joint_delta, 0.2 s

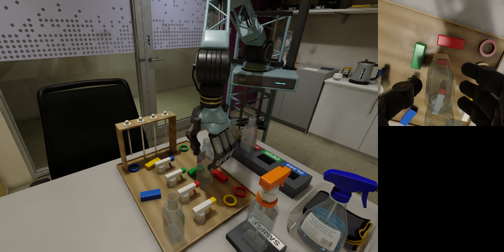R joints 24 51 28 84 -27 53 -56, 826 -90 134, -1 0 -100, 38 92 0, 57, tips 0 -41 176, 30 39 178, 0 39 178, -30 39 178. Torso joints 486. Base. Camera 1329 19 508, -84 -29 -47, -33 94 2

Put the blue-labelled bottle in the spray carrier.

R500501499502499495501501t500500500i500500500m500500500r500500500 B500500500
